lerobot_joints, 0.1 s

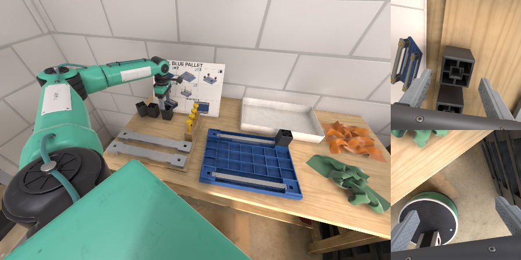R joints 91 64 -82 105 -87 99 -138, 549 -371 1045, 0 0 -100, 0 -100 0, 110. L joints 84 75 -92 80 90 -82 -61, 554 623 915, 0 0 -100, -91 -41 0, 68. Torso joints 631. Base. Head 39 46. Camera 110 51 1424, 54 44 -72, 63 -78 0
{"right_j1.pos": 90.8, "right_j2.pos": 63.7, "right_j3.pos": -81.9, "right_j4.pos": 105.2, "right_j5.pos": -87.3, "right_j6.pos": 98.5, "right_j7.pos": -138.2, "right_grip.pos": 100, "left_j1.pos": 83.8, "left_j2.pos": 75.3, "left_j3.pos": -92.4, "left_j4.pos": 79.8, "left_j5.pos": 90.0, "left_j6.pos": -81.6, "left_j7.pos": -61.2, "left_grip.pos": 62, "t1.pos": 630.8, "forward.pos": 0.0, "left.pos": 0.0, "turn_left.pos": 0.0, "pan.pos": 39.0, "tilt.pos": 45.8}

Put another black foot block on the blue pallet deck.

{"right_j1.pos": 90.8, "right_j2.pos": 63.7, "right_j3.pos": -81.9, "right_j4.pos": 105.2, "right_j5.pos": -87.3, "right_j6.pos": 98.5, "right_j7.pos": -138.2, "right_grip.pos": 100, "left_j1.pos": 82.9, "left_j2.pos": 75.2, "left_j3.pos": -92.5, "left_j4.pos": 79.7, "left_j5.pos": 90.0, "left_j6.pos": -80.7, "left_j7.pos": -61.1, "left_grip.pos": 62, "t1.pos": 630.7, "forward.pos": 0.0, "left.pos": 0.0, "turn_left.pos": 0.0, "pan.pos": 39.0, "tilt.pos": 45.8}
